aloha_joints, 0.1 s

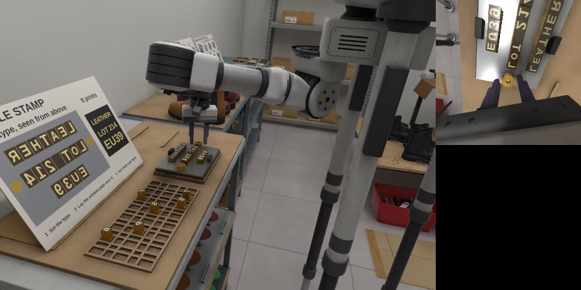R joints -42 102 99 131 87 75 157, 575 -134 63, 0 0 -100, 90 43 0, 35. Torso joints 677. Base. Camera 264 805 502, 23 -88 -42, -96 -28 6
[-0.737, 1.780, 1.731, 2.288, 1.514, 1.317, 2.739, 0.32, 0.677, 0.000, 0.000, 0.000]

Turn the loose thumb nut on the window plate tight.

[-0.739, 1.798, 1.724, 2.288, 1.494, 1.310, 2.317, 0.32, 0.677, 0.000, 0.000, 0.000]
